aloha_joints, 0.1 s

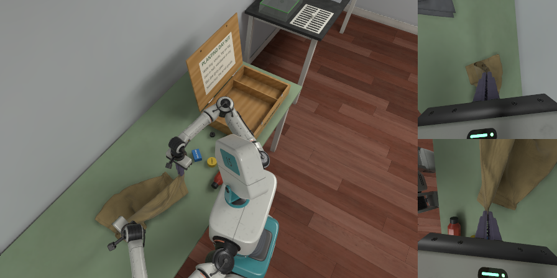R joints 111 40 -106 111 -75 82 -9, 415 -155 159, -1 0 -100, 97 -23 -1, 3. L joints 114 66 -99 120 -95 70 129, 510 249 246, 52 -16 -84, 80 -24 55, 3. Torso joints 343. Base. Camera -30 551 1621, 22 -54 -81, -92 -38 0
[1.991, 1.157, -1.727, 2.087, -1.665, 1.223, 2.248, 0.02, 1.944, 0.689, -1.857, 1.933, -1.311, 1.434, -0.153, 0.03, 0.343, 0.000, 0.000, 0.000]

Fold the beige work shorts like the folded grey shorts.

[1.937, 1.085, -1.746, 2.009, -1.709, 1.185, 2.245, 0.00, 1.911, 0.676, -1.873, 1.884, -1.338, 1.414, -0.161, 0.02, 0.343, 0.000, 0.000, 0.000]
